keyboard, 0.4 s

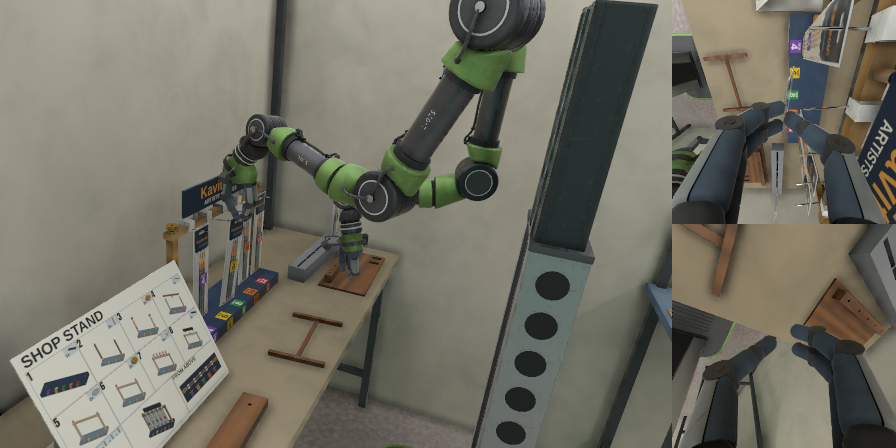R 104 651 1339, 4 93 36, -34 -33 88, 16, tips 0 -17 146, 12 16 147, -12 16 147. L -198 459 1204, 1 100 0, -91 1 41, 0, tips 0 8 145, 12 -7 147, -12 -7 147. Base. Camera 794, 4 36 93, 99 -10 0

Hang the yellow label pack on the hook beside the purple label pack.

L> a3 f1 w3 e1
